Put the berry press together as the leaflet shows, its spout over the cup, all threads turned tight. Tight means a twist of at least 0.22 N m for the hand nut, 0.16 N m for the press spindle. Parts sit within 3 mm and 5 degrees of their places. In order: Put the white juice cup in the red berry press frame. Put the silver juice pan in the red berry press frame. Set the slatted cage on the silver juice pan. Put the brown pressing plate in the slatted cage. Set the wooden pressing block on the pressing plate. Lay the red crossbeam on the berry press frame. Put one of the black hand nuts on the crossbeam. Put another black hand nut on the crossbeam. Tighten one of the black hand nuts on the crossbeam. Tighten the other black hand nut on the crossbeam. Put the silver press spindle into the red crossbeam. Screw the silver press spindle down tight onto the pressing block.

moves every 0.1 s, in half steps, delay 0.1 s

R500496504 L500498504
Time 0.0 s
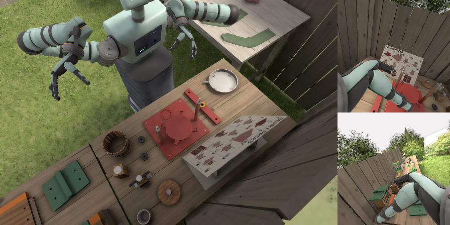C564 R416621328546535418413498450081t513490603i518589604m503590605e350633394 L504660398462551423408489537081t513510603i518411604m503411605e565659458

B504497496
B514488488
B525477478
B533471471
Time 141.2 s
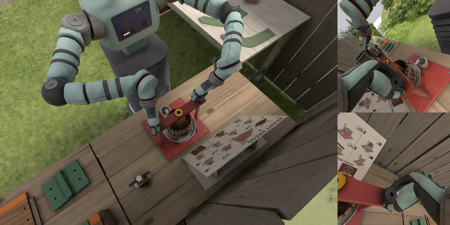C564 R475681320500600500513500401033t512516605i518563606m503562606e398628331 L522681352500600500588500547034t514484605i518438606m504438605e556638433

R498496502500408500500t500498500i500502500m501502500 L498496504500398500500t500502500i500498500m500497500
R496496504500404500500t500495500i500505500m501505500 L498494504498396500500t500505500i499495500m500495500
R498498502500404500500 L498496502498396500500t499504500
R500498498500404498500i500502500 L498496500498394502500m500498500
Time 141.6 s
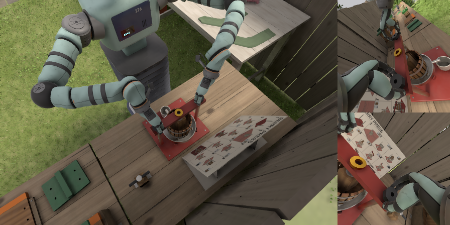C564 R475681320499600500570501428039t512514605i518566606m503565606e384633332 L523681353501600501537499593040t514487605i518434606m503435605e560629441

R500498498500404498500 L500496500498392500500i500500499
R500498500502404498500 L500496500500392500500i500501500
R500496502502404500500 L500496500500394500500
R498496500500404500500 L500496500500394498500t500497500i500503500m500503500
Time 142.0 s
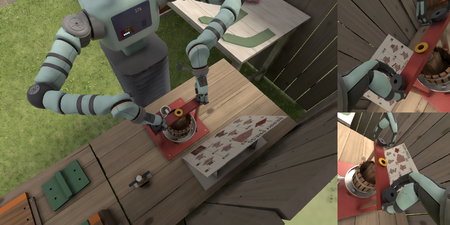C564 R475681320499600500600501502045t512511605i518568606m504568606e382638333 L522681353499600500449499586044t513489605i517432605m503433605e553620430

R500496502500404498500 L500496502500392498500t500495500i500505500m500505500
R500496504500404498500t501504500i500497500m500496500 L498496502500400498500t500495500i500505500m500505500e419458431
R501496506500404500500t501506500i500495500m500494500 L498496504502436498500t500495500i500505500m500505500
R501496506498410500500i500495500 L500494504502474500500t500499500i500501500m500501500
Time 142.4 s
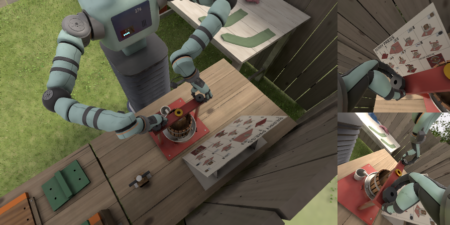C564 R475681319500600500579500561044t512511605i518567606m504568606e392641332 L522681352500600499406500535037t513486605i517436606m503437605e542613419

R503496506498442500500t500505500i500494500m500495500 Lt501485497i500510498m500505499
R503496506498476502500t500504499i499497499m500498499 L501496506500510500500t503470490i500520494m500510496
R498496504498496502500t501516497i499490498m500495498 L498498504500548500500t504463485i500523492m500512495
R498496504500510500500t502526493i499485496m500492497 L498498504500586500500t502468488i499520493m500510496
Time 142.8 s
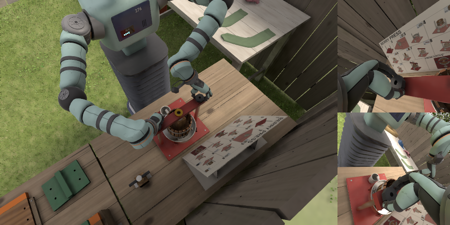C564 R475681319500600500544500590034t513516605i518562606m503562606e404641332 L522681352500600500404500527032t513483604i518439605m503439605e539611417

R500496504500544500500t502524493 L498496504500602500500t502471490i499520494m501511497
R498496504498578502500t503525492i500484495m500490497 L500496504500606500500t502476493i499517496m501510498
R498496504498592500500t502523493i500485496m500492498 L500498504500606500500t501481495i499514497m501507499
R498496504500596498500t503521494i499486497 L498498504500608500500t501486497i499510498m500506499
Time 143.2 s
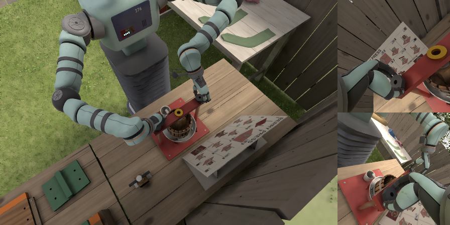C564 R475681319499600500570501571031t512518604i518561605m503561605e396641332 L522681352500600501445499583031t513482604i518439605m503439605e554620431

R498496504500596498500t503519495i499488497m501494498 L500498504500606502500t500490498i499508499m500505499
R498496502500594500500t503515497i499491498m501495499 L500498504498598502500t500494499i500505499m500503499
R498496504500594500500t503511498i499492499m501496499 L500498504496564502500t500497500i500502500m500501500
R498496504500596498500t502509498i499494499m500497499 L500498502498520502500t500499500i501500500m500499500
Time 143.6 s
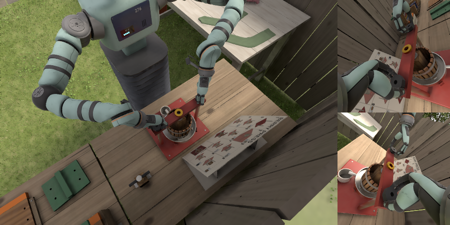C564 R475681319499600500600501498031t512518604i518562605m503561605e380635333 L522681353500600500525500597033t514483605i518438606m503438606e560628441

R498496504500594498500t503508498i499495499 L500498502500464500500t499500500i500499500
R498496504500594500500t503507499 L498498504502418500500t499501500i500498500m500498500
R500498504500596500500t503509499i499493499 L498496504500398500500t500502500i500498500m500497500
R500496502498596500500t503514497i499488498m501493499 L498496502498392500500t501507500i500495500m500494500
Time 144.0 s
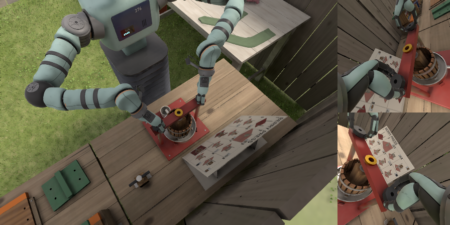C564 R475681320500600501580501440032t512518604i518563605m503562605e382632332 L522681353500600501500499600035t513484605i518436606m503437606e559625439

R500496502498596502500t503520495i499485497m501492498 L498496500500392500500i500494500m500496500
R500496504498590502500t502515497i500489498m501494499 L500496502500394498500t499496500i500503500m501505500e439458427
R500496504498558500500t500505499i500497499m500499499 L500496502500394498500t499494500m501506500
R500496502498518500500t500499500i500501500m500501500 L498496502500400498500i500505500m500506500
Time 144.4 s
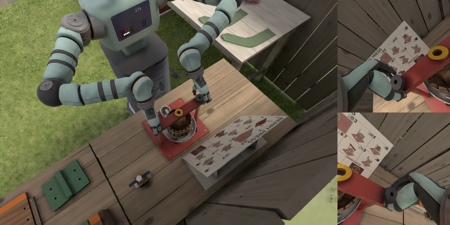C564 R475681320500600501521501402031t512518604i518562605m503561605e396628331 L522681353499600500427499569044t513489605i518432606m503433606e550617427

R498496502500468502500t501499500i499502500m500502500 L496494502500436498500t500499500i500506500m500506500
R498496504500428502500t501498500i500503500m500502500 L498494502502474498500i500507500m500506500
R498496504500410500500t500498500i500503500m500503500 L498496504502494500500i500507499m500501499
R500496504500406500500t500495500i500504500m500505500 L498498504500508500500t501483496i499510497m500506497
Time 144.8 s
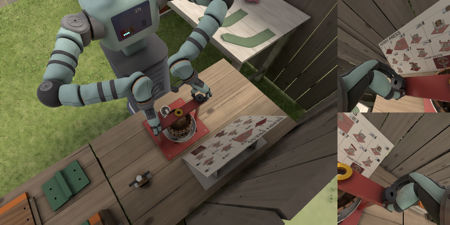C564 R475681320500600501538501408036t512516604i518565605m503564605e392630331 L522681352500600500403500526035t512486605i518438606m504439607e539612417

R500496502500406498500m500504500 L499498506500538500500t503467489i499519493m500511495
R498496502500406498500i500501500 L499496506502566500500t505457481i499527489m500516494
R498496502500406500500 L501496506500576500500
R500496502500408500500 L501496506500578502500i497528489m501516494
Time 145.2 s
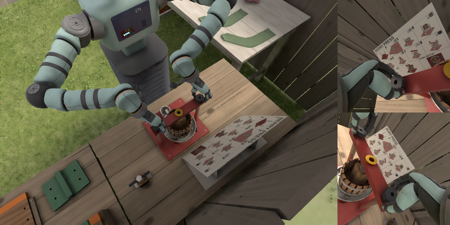C564 R475681320499600500590501456044t512512604i518568605m503568605e380634333 L522681353500600500413500550030t513483604i520440605m503440605e545614422

R502498502500408498500 L502496504500580500500
R502498502500406498500 L504496504500580500500m502516494
R500496504500404500500 L507496505500578500500
R503496508500406500500t500503500i500497500m501497500 L509496505500578502500
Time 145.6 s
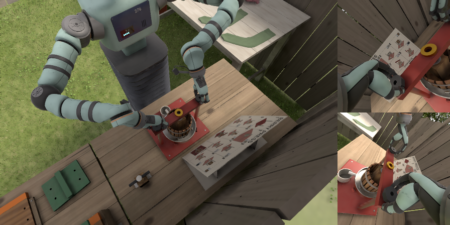C564 R475681319500600500597500524044t512511604i518568605m503568605e383639332 L522681352500600501457500590029t516482604i517440605m502441605e556622433

R503496508500406500500t500506500i500495500m501495500 L509496505500580502500
R503496506498412500500i500495500m500495500 L506496503498580500500t496461482
R502496504498442500500t500505500i500495500m500495500 L506496501498578500500t492462482i502528489m502513495
R500496504498476502500t500499500i500494500m500495500 L506496501500578500500
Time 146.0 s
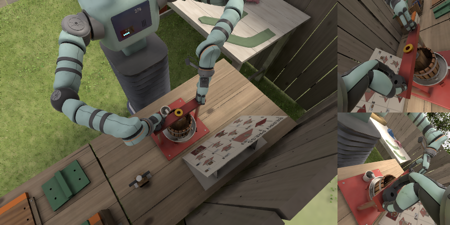C564 R475681319501600500558499581036t512515604i518564606m504564605e399641332 L522681352500600500515499599026t524480604i515440605m502443605e560627440

R498496504498496502500t500499500i500499500m500499500 L506496499500580500500t488462482i503529489
R498498504500510502500t501516496i500490497m500495498 L504496500500576502500t485463482
R500498502500540502500t503532490i499481494m500490497 L504496500498548502500
R500498502498566500500t505541482i499473489m501485494 Lt481464482i504530488m502513495
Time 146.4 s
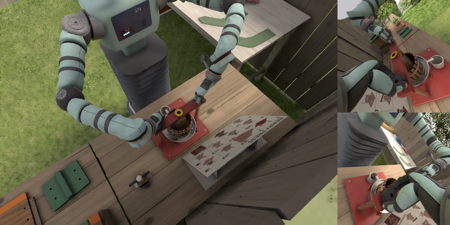C564 R475681320500600500552500585033t512515604i518561605m503562605e402641332 L523681352500600500566500575024t529478603i512440605m502443605e559634438

R498496504498578500500i499474490 L504494502
R498496504500582500500t506540482i499473490m501485495
R500496504500582500500t508540482e444476503 L504494502502504500500i500528488
R501496506500580500500t511539482
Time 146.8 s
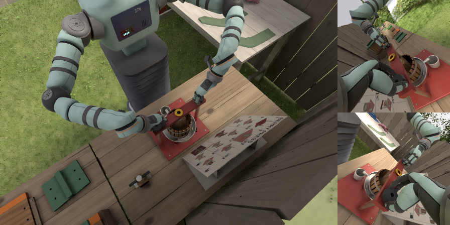C564 R475681319499600500589501545028t507519604i523559605m504561605e388641332 L523681352500600499571501571023t529478603i518441605m502444605e559635438

R499496508500580498500t515539482m500485494
R501496508500580498500
R501496508500580500500t519538482i488477490m499484494
R501496508500580500500t520539481i488476489 Lt480463481i498527489m502512494
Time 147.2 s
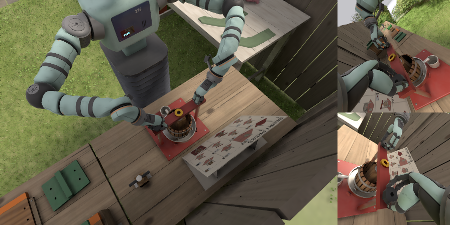C564 R475681319500600500598500478025t503520603i529554604m505561605e380632333 L522681352500600500571500571023t529478603i518441605m502444605e559635437

R503496508500582500500
R502496504500578500500t521539480 Li496525490
R502496502498550500500 Li491516494m503514493
Rt524540480
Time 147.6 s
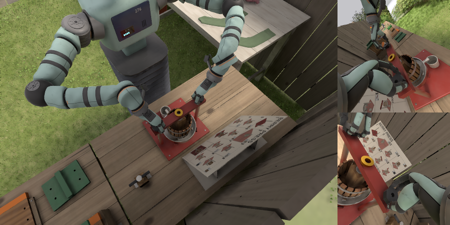C564 R476681320501600500574500433027t502520603i520558605m502561605e384630332 L522681352500600500571500570022t527478603i527444605m502442605e559635437

Lt493465483i494524490m502514495
hold
Rt518532488i496477491m501487496 L505496495500502500500t497473489i492520493m501511496
R500496502500502502500t508511498i498492498m500496499 L506494499500498500500t496490498i493506499m501503499
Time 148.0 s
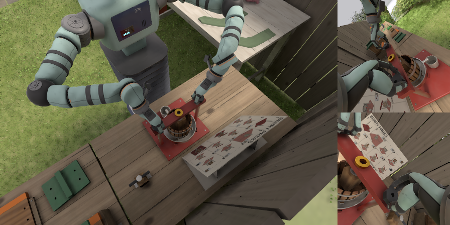C564 R476681320501600500570499429027t502520603i520558605m502561605e385630332 L522681352500600500572500570021t528477603i528446604m502442605e559635437

R498496502500500502500t500499500i501500500m500501500 L504494502500496500500t497501500i498497500m500498500
R498496500500498502500t501499500i501501500m500501500 L504496500500494500500t498502500i499498500m501498500
R498496500500496500500t501498500i500501500m500501500 L502496500500492500500t498502500i499498500m501498500
R496496500500494500500t501498500i499502500m500502500 L498496502502492500500t498502500i499498500m500497500
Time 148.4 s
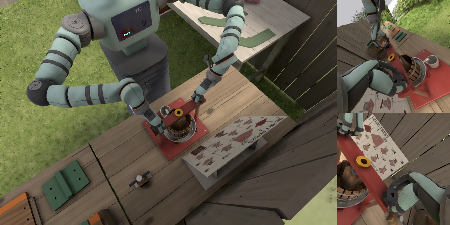C564 R476681320500600500572500430031t501518603i521560606m502563606e384630332 L523681352500600499570500572026t528479603i526440605m502439605e559635438

R496496500500494500500t503494500i499505500m500505500 L498496504502494500500t496506501i499495500m500494500
R498496500500494500500t507490501i499510500m501509500 L498496504500494500500t490513501i498490500m501490500
R498492500t508493501i498509499m501506499 L498492504500492500500t488507501i495494500m501497500
R498476502500498500500t507497501i498503499m501502499 L498472502t490507501i495493500m501495500
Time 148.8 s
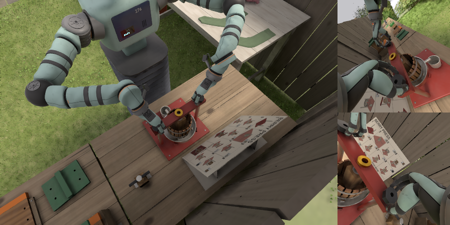C564 R475681320500600500575500434042t504513603i520566606m502568606e383630332 L523681352500600500566500575039t524485604i524434605m502433605e559634439

R498460502t505500501i498499500m501498500 L498456502500496502500t494508500i496491500m501491500
R493458493500504500500 L501462506502488504500t497512500i497488500m500486500
R489466479500508500500 L505474507505480505500i498492500m500491500
R481482460500510500500 L507482507505472507500t499506500
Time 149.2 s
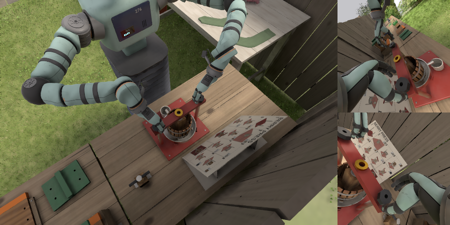C564 R475675319500600500575500434047t512509604i518569605m503569605e382627332 L523675353499600501561500579060t514496605i519423606m503423606e560630439

R475498443498512500500 L507488509505466509500
R470516429498510500500 L507490511505466509500
R464528420500508500500 L507490511503466510500e506480517
R463540422500508500500 L510492513503464510500e507478521
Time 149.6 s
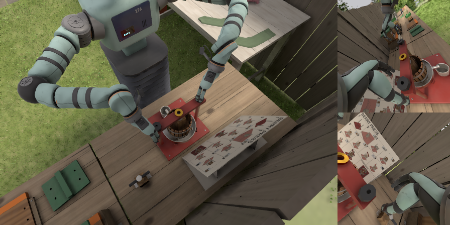C564 R470675306500600500569500428047t512510605i518569605m504569605e379627333 L524672355492600504541500591070t513502605i518420606m503419606e561626443

R461550428498508500500 L512494515503466512500e507482521
R462558434498508500500 L514496518501466512500
R465562438498508500500 L519498524501466510500
R467566441498510500500 L526502531501466510500
